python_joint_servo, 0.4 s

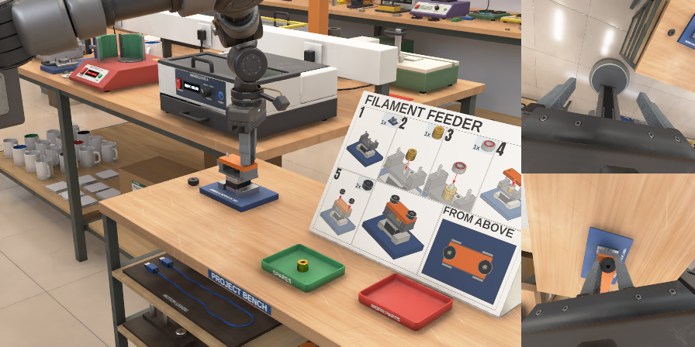R joints 104 31 -129 90 -59 12 -145, 566 -303 104, 0 0 -100, -92 -40 0, 24. L joints 127 18 -96 129 -71 31 -156, 373 104 333, 0 0 -100, 0 -100 0, 110. Torso joints 790. Base. Camera -421 -1260 596, 68 64 -36, 68 -73 -1
right.servo_j([1.820, 0.540, -2.246, 1.576, -1.026, 0.213, -2.527])
right.gripper.move(0.024)
left.servo_j([2.223, 0.315, -1.676, 2.244, -1.238, 0.542, -2.722])
left.gripper.move(0.110)
torso.move(0.790)
base.move(0.000, 0.000, 0.000)

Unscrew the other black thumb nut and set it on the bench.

right.servo_j([1.819, 0.545, -2.240, 1.580, -1.032, 0.209, -2.492])
right.gripper.move(0.039)
